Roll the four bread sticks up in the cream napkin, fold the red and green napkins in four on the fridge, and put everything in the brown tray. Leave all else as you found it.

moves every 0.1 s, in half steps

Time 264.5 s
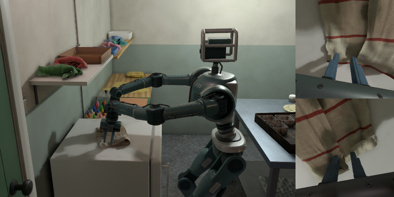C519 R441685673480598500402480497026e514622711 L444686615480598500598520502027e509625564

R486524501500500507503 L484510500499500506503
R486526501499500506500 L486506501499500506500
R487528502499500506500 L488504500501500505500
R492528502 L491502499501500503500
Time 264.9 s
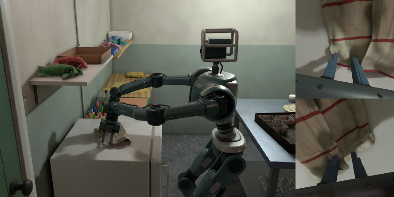C519 R438684672476597499403476497029e514622711 L442687615476597500597524502030e509626564

hold
hold
hold
hold
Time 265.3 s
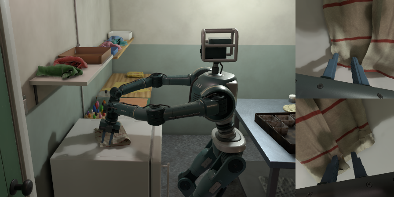C519 R438684672476597499403476497029e514622711 L442687615476597500597524502030e509626565

hold
hold
L496504500
L493506500
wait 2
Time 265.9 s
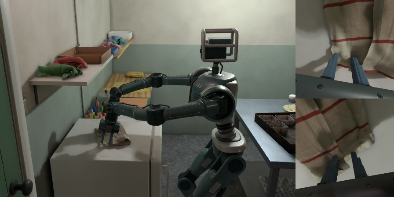C519 R438684672476597499403476497029e514622711 L441687615476597500597524502030e509626565

hold
R496516502 L497482501
R496504502 L497462501
R498488503501502503500 L498452499
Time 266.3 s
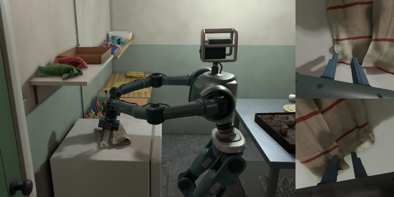C519 R438684673477597500403477497029e514622711 L441682615476597500597524502030e509624564

R502472501 L502450501
R505458499 L507450500
R508456498e503470511 L508452498e499488495
R507472500 L505472499e502486492
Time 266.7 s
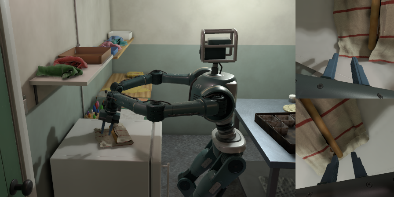C519 R439676672475597500403475498029e515618713 L442672615476597499597524502030e509620563

R502490501
hold
R500504500 L500504500
hold
hold
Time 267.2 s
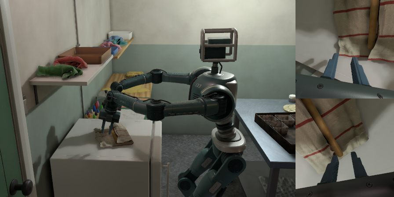C519 R439676672475597500403475498029e515616714 L442671615476597499597524502030e509618563

L502498501
L503498499
L503498499
hold
hold
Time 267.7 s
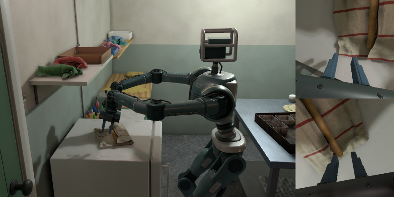C519 R439676672475597500403475498029e515616714 L443671615476597499597524502030e510618562

R502498501498506499500 L502500501502492501500
R503496499496512500500 L505498503503482499500
R505494499494520499500 L509498505504472500500
R507494500492524498500 L512496507506466501500
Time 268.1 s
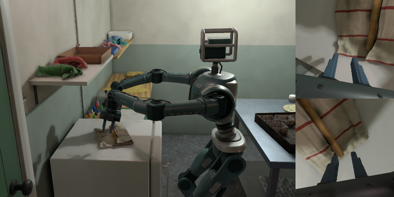C519 R440675672476597499403476507029e515616714 L444671616476597498596524514030e510618562

R506496501489528498500 L513496505506464501500
R504496500489528498500 L513498505505464499500
R507496500492528498500 L512500507505462499500
R507496500492526498500 L512500507507462500500
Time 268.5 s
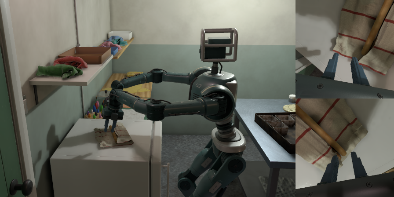C519 R442674673477597498406479528029e515616716 L447670617477597496588523541030e509618563

R507496500491526499500 L515498506506464501500
R507498500489526498500 L515498506506464501500
R505500499490526497500e503502506 L512500507507462500500e499492502
R505500499492528498500 L512500507507464500500
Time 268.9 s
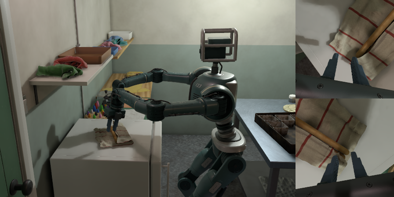C519 R443673672478597495414482547029e516616718 L450670619477597495573521565030e509618563

R507500500492528498500 L512500507506464501500
R507498500492526498500 L514500508507462500500
R505500499492524498500 L514502508507464500500
R505502499494524499500 L514504508507464500500
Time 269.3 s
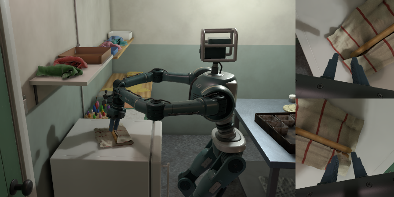C519 R444673672478597494425487564029e516616720 L452670620478597494553517583030e509618563

R507502500495526497500 L514504508508464502500
R507502500495526497500 L514504508508464502500
R506502497494524499500 L514504508508464502500
R505504499494524499500 L513506510508464502500
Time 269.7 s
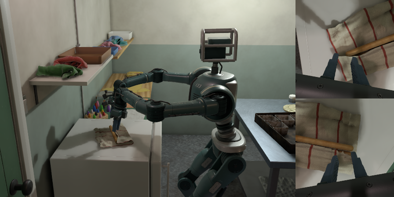C519 R446674672478597494438491578029e516616721 L455671622479597494528512595030e509620563

R505504499495526497500 L513508510509462501500
R505504499495526497500e500494500 L516510509507464500500e499502502
R506504497495524497500 L514508508506464501500
R505504499495524497500 L513508510508464502500
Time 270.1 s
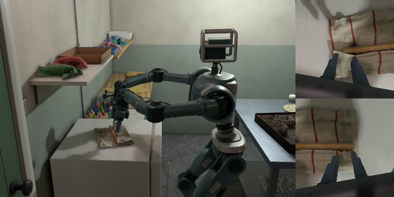C519 R447674671479598495454495589029e517616721 L458672624479598493501507600030e509621564

R505504499494524499500 L515510511509464501500
R506506497496524500500 L515510511509464501500
R505506499497520498500 L511508509506472501500
R504504498497514498500 L507506504503480502500
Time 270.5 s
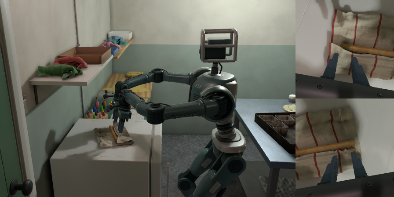C519 R448676671479598495470499595029e517617721 L461674626480598494477501597030e509623564

L503504502502490501500
hold
hold
R500510500502500497500 L499510502502500497500
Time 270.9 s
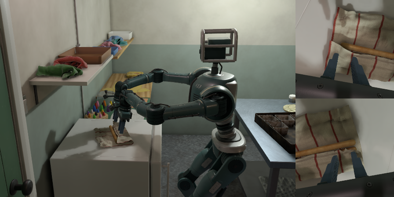C519 R448676671479598495472500596029e517617721 L462675626480598494472500596030e509624564

R501518498501500494500 L499520502501500494500
R502526497503500490500 L501528503502500489500
R501526498504500489500 L501532503503500488500
R501524498503500490500 L501528503503500490500
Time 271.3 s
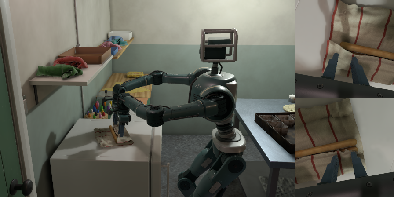C519 R449681670487599497472499596029e515619717 L462681627488599496472501596030e509627566

R500520500501500494500 L500520500
R500514500 L500514500501500498500
R500510500501500498500 L501512498501500498500
R500506500
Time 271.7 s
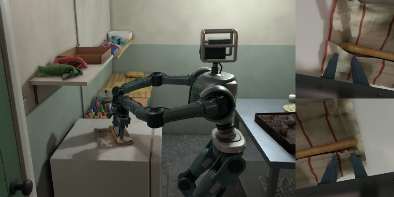C519 R449684670489599498472499596029e515621715 L462684627490599497472500596030e509629566

R500504500 L500502500
hold
hold
hold
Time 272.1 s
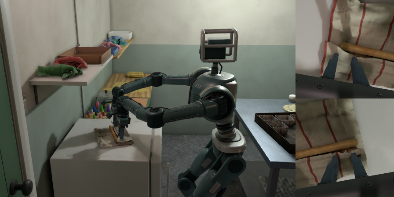C519 R449684670489599498472499596029e515621715 L462684627490599497472500596030e509629566

hold
R500504500 L500504500
R500508500 L500508500
hold
hold
